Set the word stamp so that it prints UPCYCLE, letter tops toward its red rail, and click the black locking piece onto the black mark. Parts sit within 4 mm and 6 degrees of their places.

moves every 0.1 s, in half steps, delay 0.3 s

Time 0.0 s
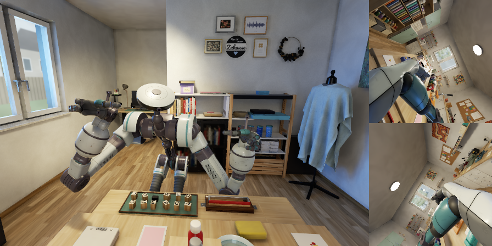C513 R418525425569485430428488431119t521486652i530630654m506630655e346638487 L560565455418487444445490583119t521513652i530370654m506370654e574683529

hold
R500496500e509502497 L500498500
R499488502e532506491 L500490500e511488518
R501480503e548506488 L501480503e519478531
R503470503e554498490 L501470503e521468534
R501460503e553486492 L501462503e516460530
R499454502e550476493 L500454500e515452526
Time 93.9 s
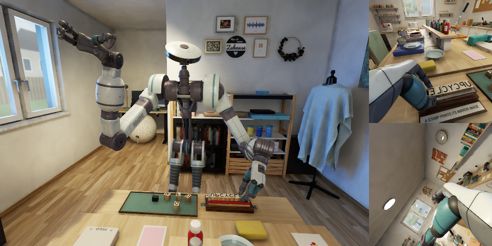C513 R412460429549485414413488452119t521486652i530630654m506630655e396585508 L566626437453588499498500600011t521464653i524421655m509444578e613622568

Lt501496499i501504499
Lt500501500i500499500
hold
Lt500501500
Lt500501500i500499500
Lt500503500i500497500
Lt500505500i499496500
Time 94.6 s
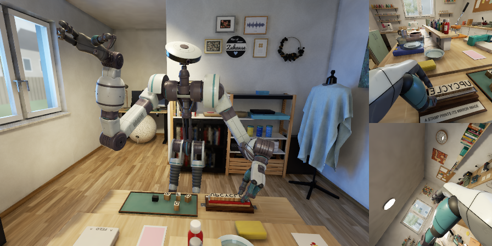C513 R412460429549485414413488452119t521486652i530630654m506630655e396585508 L566626437453588499498500600014t522466653i524419655m509444578e613622568

Lt500504500i499496500m500500502
Lt500501500m500501507
L500498500
L500488500m500500507
L500474500m500500507
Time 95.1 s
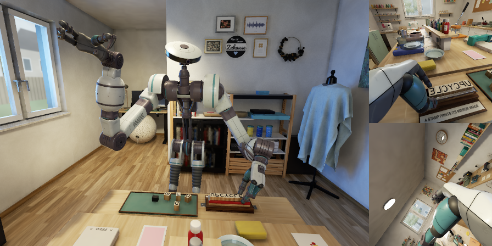C513 R412460429549485414413488452119t521486652i530630654m506630655e396585508 L566626437453588499498500600020t521470653i523415655m509444579e613622568

L496460499500502500500m500500506
L489456501499506497500m500501504
L468468500499516491500m500500502
L442486505499526483500m500500502
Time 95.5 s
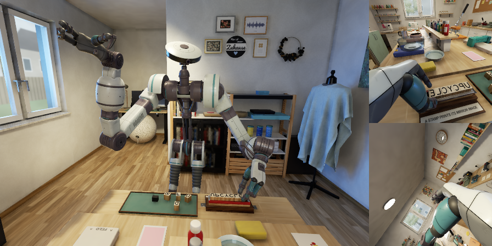C513 R412460429549485414413488452119t521486652i530630654m506630655e396585508 L566623437453588499498500600019t521469653i523414655m509445589e614621567

L406494504495542475500
L380498508491554470500e504478415
L365498510487560469500e490482405
L359498514483564467500e476484402
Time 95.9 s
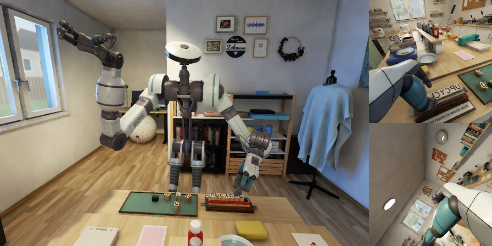C513 R412460429549485414413488452119t521486652i530630654m506630655e396585508 L558617438462592504512501599019t521469653i523414655m509446592e618618560

L357496515478564470500e465488405
L356496517475566473500e452492412
L357500520472566476500e446496420
L360498519469566480500e441498427
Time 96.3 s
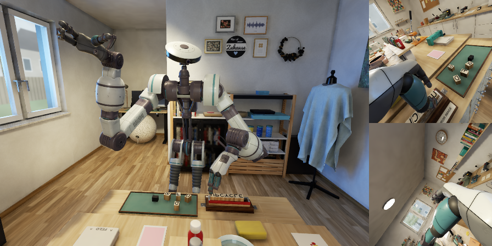C513 R412460429549485414413489452119t521486652i530630654m506630655e396586508 L534618439485599506549502587019t521469653i523414655m509446593e617614541

L359500520467566483500e438500438
L361502521464564489500e439502447
L367508521464564493500e446502460
L378520520467560498500
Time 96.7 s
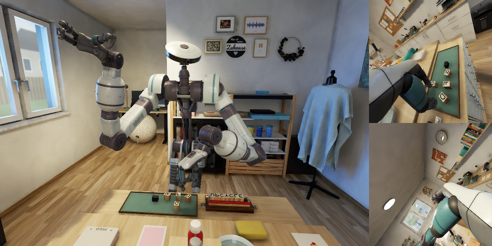C513 R412460429549485414413489452119t521486652i530630654m506630655e396585508 L506617442504599489584503555019t521469653i523414655m509446593e606612523

L401524515472550502500
L427532511480536504500
L456528505488522505500
L480516502495510503500
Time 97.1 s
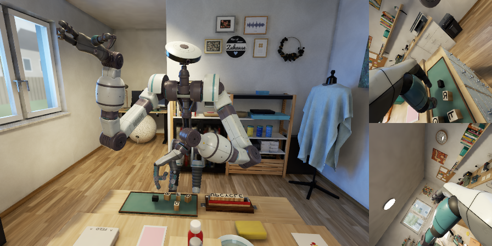C513 R412460429549484414413488452119t521486652i530630654m506630655e396585508 L475620444499592461600504507019t521469653i523414655m509446593e594612513

L493508502497504501500
hold
hold
hold
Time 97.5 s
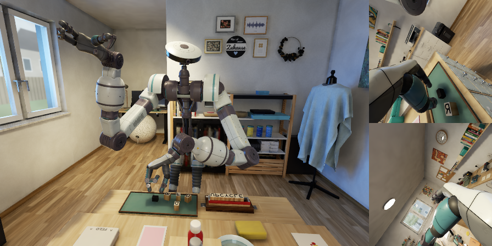C513 R412460429549485414413488452119t521486652i530630654m506630655e396585508 L467624445493589454600504493019t521469653i523414655m509446593e591613512

L499510497
L499520496501500503500
L499526497
L500526500
L500524500
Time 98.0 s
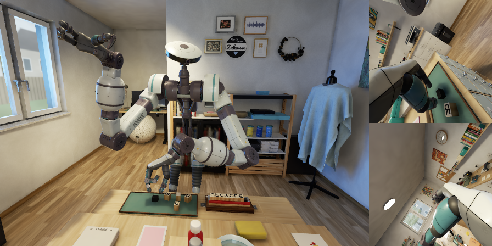C513 R412460429549485414413488452119t521486652i530630654m506630655e396585508 L467625445492588454600505492019t521469653i523414655m509446593e591613512

L500520500
L500514500
L500508500
L500504500
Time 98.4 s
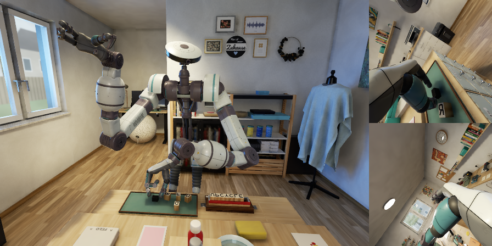C513 R412460429549485414413488452119t521486652i530630654m506630655e396585508 L467631444491589455600506492019t521469653i523414655m509446593e592615514

hold
hold
hold
Lt500497500i500505500
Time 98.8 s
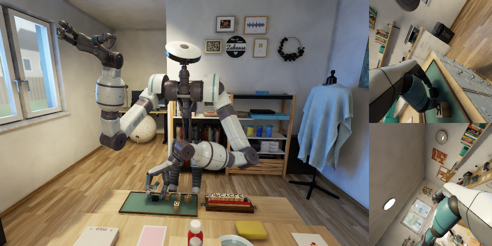C513 R412460429549485414413488452119t521486652i530630654m506630655e396585508 L467633444491589454600506492019t521469653i523414655m509446593e592615515

Lt500496500i501507500
Lt500496500i501507500
Lt500496500
Lt500499500i500504499
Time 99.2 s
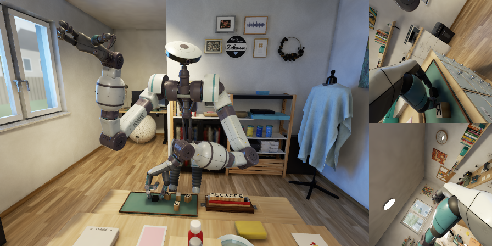C513 R412460429549485414413488452119t521486652i530630654m506630655e396585508 L467633444491589454600506492018t522469653i523415655m509446593e592615515

Lt500493498i501510497m500500498
Lt501487496i502515495m500501496
Lt501484495i502516495
L500492500t502484496m500500496
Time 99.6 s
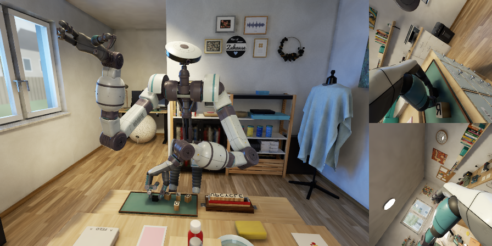C513 R412460429549485414413488452119t521486652i530630654m506630655e396585508 L467633444491589454600506492013t522466653i523420655m509446593e592615515

L500478500m500500496
L500456500m500500496
L500434500m500500496
L511430499500496500500
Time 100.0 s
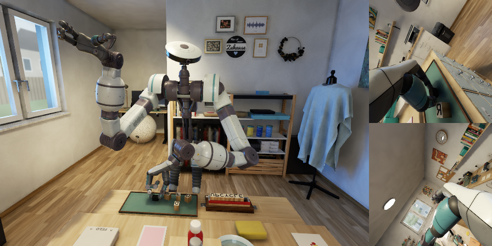C513 R412460429549485414413488452119t521486652i530630654m506630655e396585508 L467632445491589454600506492011t521465653i523422654m509446588e592615515

L526444498500488500500m500500496e504494493
L552468495500476500500
L578486493500464500500m500500497
L599496492500454500500m500499498
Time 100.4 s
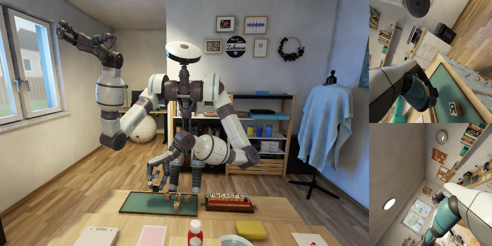C513 R412460429549485414413488452119t521486652i530630654m506630655e396585508 L468619444492588454600506494011t522465653i523422654m509446584e592612511

L614500490500446500500
L623502489500440500500m500498498e543516568
L626502487498440499500e536516566
L624502485499440497500e531512560
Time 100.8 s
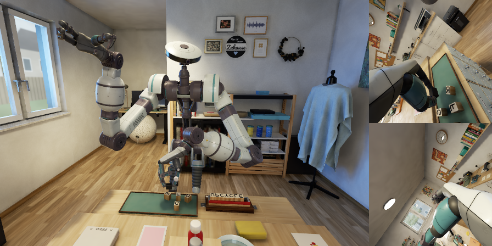C513 R412460429549485414413488452119t521486652i530630654m506630655e396585508 L486616443505589454597506522011t522465653i523422654m509445580e599613517

L624500485499440497500
L627500484501438498500
L626504485501438498500
L627502484499440497500
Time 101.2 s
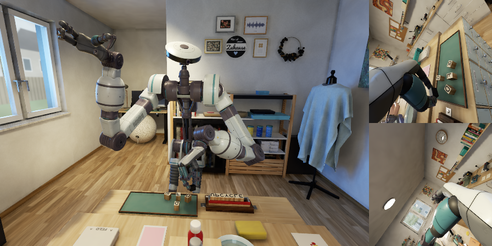C513 R412460429549485414413488452119t521486652i530630654m506630655e396586508 L513616441523589460579507560012t522465653i523422654m509444578e608616531

L627500484499440497500
L624502485501440498500
L621504484501442496500
L605506485501450496500
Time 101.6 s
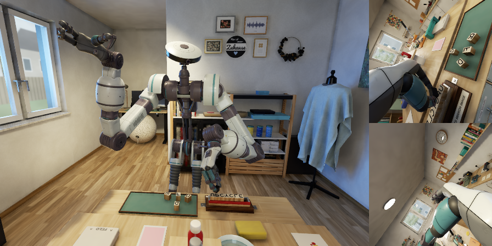C513 R412460429549485414413488452119t521486652i530630654m506630655e396585508 L540616439537589473547507588012t522465653i523422654m509444578e611617541

L583508489501462498500
L555510492499474497500
L528510496499486497500
L509508499501494498500
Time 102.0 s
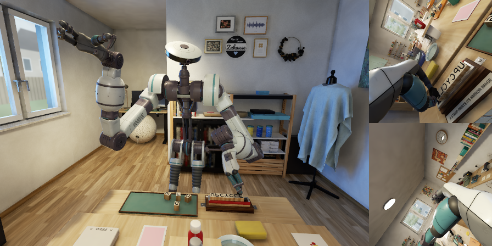C513 R412460429549485414413488452119t521486652i530630654m506630655e396585508 L564617437544589490511506599012t522465653i523422654m509444578e612618545

L502504501501498498500
L500500500
hold
hold
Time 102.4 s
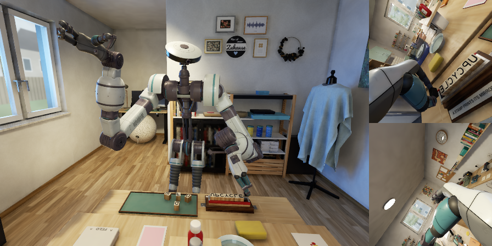C513 R412460429549485414413488452119t521486652i530630654m506630655e396585508 L570618437545589494501506600012t522465653i523422654m509444578e612619546

L498502499501500498500
L497506497501500496500
L499510497
L500514500
L497516501
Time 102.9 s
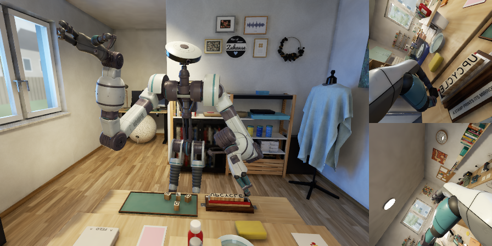C513 R412460429549485414413488452119t521486652i530630654m506630655e396585508 L570619437546589494501506600012t522465653i523422654m509444578e612619546

L496516501
L498516499
L500516500
L500514500
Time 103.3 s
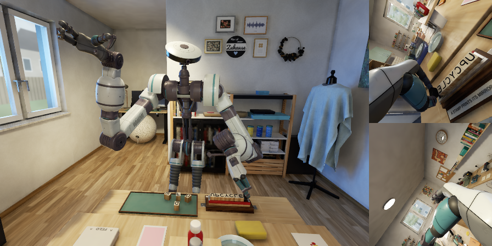C513 R412460429549485414413488452119t521486652i530630654m506630655e396585508 L569621437547588495501506600012t522465653i523422654m509444578e611619546

L500510500
L500510500
L500510500
hold
